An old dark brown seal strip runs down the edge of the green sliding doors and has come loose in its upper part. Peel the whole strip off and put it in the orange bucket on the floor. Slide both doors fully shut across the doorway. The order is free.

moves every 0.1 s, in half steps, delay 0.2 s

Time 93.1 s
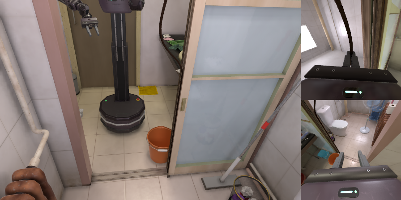C534 R411597585543561434416500446044e309535657 L524503519582492443553472580004e479549619

L433528504521514488500e496522508
L430528504520514487500e504522507
L432530503520512487500e503516505
L432530503520512487500e498510504
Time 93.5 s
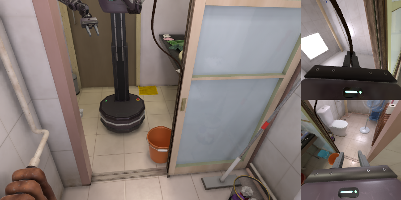C534 R411597586543561434416500446044e309535657 L507509520575494434557455569004e477556622

L429526502520514487500e498508504
L428526505520514487500e497506502
L431524505522514485500e498502501
L436516505520514484500e498502504
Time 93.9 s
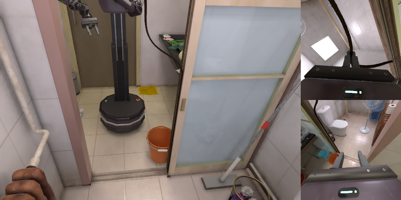C534 R411597585543561434416500446044e309536657 L491516520568497427557439555004e477558623

L440512507521514481500
L443510509521516478500
L443506509520518477500e507504500
L443504509520518477500e509498496
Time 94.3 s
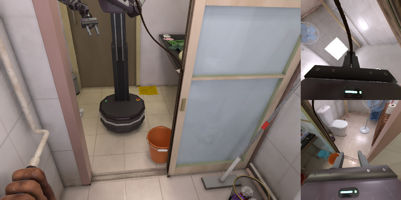C534 R411597585543561434416500446044e309536656 L477520520559500419552424538004e475560624

L446504510520516477500e499496498
L443504509520516477500
L442504510520518477500
L447504511520518477500
